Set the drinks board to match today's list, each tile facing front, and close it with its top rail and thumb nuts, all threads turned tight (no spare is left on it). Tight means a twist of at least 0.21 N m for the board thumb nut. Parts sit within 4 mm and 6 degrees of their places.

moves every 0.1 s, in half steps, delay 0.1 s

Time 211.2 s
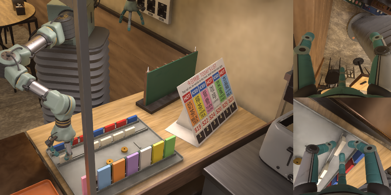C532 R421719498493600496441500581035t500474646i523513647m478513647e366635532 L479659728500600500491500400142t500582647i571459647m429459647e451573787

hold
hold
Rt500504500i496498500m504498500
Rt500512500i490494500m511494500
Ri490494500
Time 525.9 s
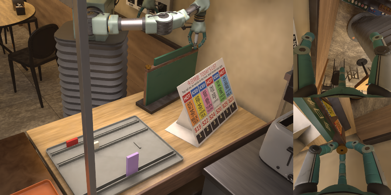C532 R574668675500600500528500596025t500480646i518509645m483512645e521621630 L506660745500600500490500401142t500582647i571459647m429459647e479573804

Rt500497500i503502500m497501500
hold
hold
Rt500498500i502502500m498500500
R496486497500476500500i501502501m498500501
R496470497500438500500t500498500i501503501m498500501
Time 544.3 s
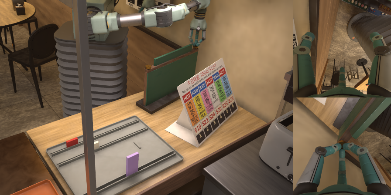C532 R574664675501600500429501571005t500489647i509505647m490505647e520612629 L506660745500600500490500401142t500582647i571459647m429459647e479573804

R495512495500664502500
R494512497500664502500i502502501
R494512497500664502500m498502501
R494510497500656500500
R494504497500616500500i503503501
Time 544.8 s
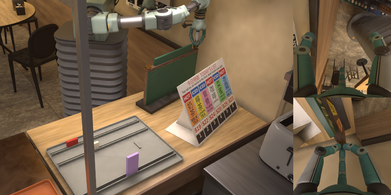C532 R574664675501600500526500596006t500489646i509505646m490506647e520616630 L506660745500600500490500401142t500582647i571459647m429459647e479572804

R494498497500564502500
R494498497500486502500t500496501
R494498497500422502500m498500501
R494498497500376500500t500497501i502501501
R496498497502354500500t500500501i502500501m499500501
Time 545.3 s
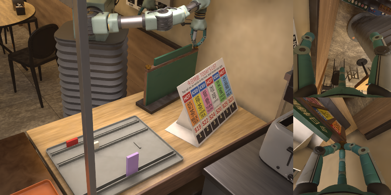C532 R574664675500600499547501588010t500486647i511508647m489507647e520616630 L506660745500600500490500401142t500582647i571459647m429459647e479572804

R496498497502344500500t500502500i502498501
R496498497500340500500t500503499i501498501e499490506
R496498497500340500500i500498500m501501500
R496500497500340500500t500502499
R496498497500340500500i498498499m502501500
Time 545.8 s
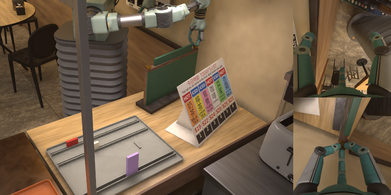C532 R574664675500600500451500587010t500488647i513508648m488505647e520613629 L506660745500600500490500401142t500582647i571459647m429459647e479572804

R496498497500340500500i498497499
R496498497500340500500i497497499m501501500
R496498497500340500500i497497498
R498498498500340500500
R498498498502340500500i496496497
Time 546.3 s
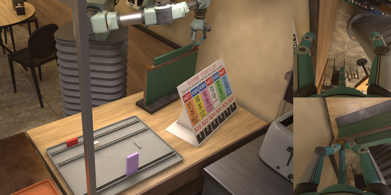C532 R574664675500600500400500491009t500489647i512507648m490506647e519610630 L506660745500600500490500401142t500582647i571459647m429459647e479572804

R498498500502338500500i496496497m500501500
R496498499502338500500i495495497
R496498499500338498500
R496500499500348498500i495494497e503500509
R494506501500386500500i494494496
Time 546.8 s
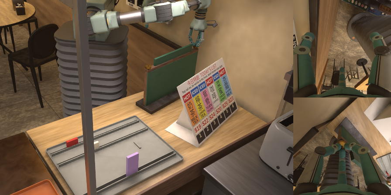C532 R574664674500600500459500409008t500489647i512508648m490506647e519607630 L506660745500600500490500401142t500582647i571459647m429459647e479572804

R494512501500432500500i494493496
hold
Rm499500500
R494512501i493492495
hold
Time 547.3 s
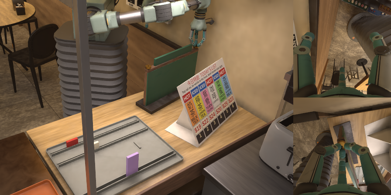C532 R574664674501600500497500400008t500489646i512508648m490506646e519607630 L506660745500600500490500401142t500582647i571459647m429459647e479573804

Ri492491495
Rt500499500m499499500
R494512501500508502500i491490494
R494512501502546502500
R494512501502592502500
R494510501502630502500i490490494m499499501
R493510503500652502500t500499501
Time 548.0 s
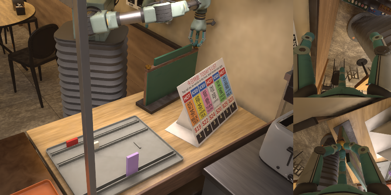C532 R574664674500600500481500402008t500489646i512506647m491506646e519607630 L506660745500600500490500401142t500582647i571459647m429459647e479573804

R493510503500660502500t500499502i489492494
R495510503500662500500
R496512501500662500500i488492493e506528501
R496512501500662500500m498499501e508532503
R498512500502664502500
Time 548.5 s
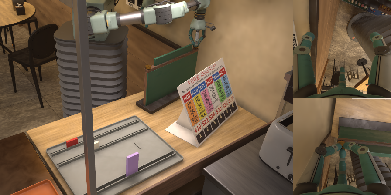C532 R574664674501600500407501464007t500490646i512506648m491506646e519609629 L506660745500600500490500401142t500582647i571459647m429459647e479573804

R498512500502664502500t500498501i487492492
R498512500502664502500
R498512498500664502500t500497501
R498512498500664502500i486492492m497499502
R499512496500664502500
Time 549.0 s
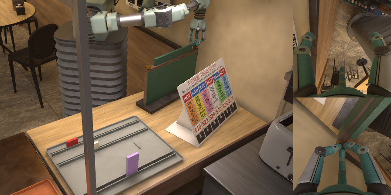C532 R574664675501600500429500571007t500489646i512505647m491506646e520613629 L506660745500600500490500401142t500582647i571459647m429459647e479573804

R499512496500664500500
R499512494500664500500i486493491
R499512492500664500500i486493491
R497510491500656502500
R497504491500618502500i486494491
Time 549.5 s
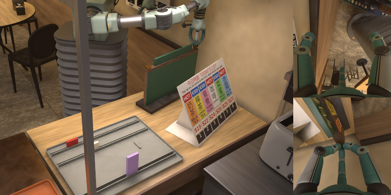C532 R574664676501600500526500597007t500488646i511505647m490505647e520615630 L506660745500600500490500401142t500582647i571459647m429459647e479572804

R497498491500564502500t500498502
R495498493500486502500i503503503e501506508
R495498493500422502500i507505505
R495500495500376500500i508505505
R495500495500354500500m498499500
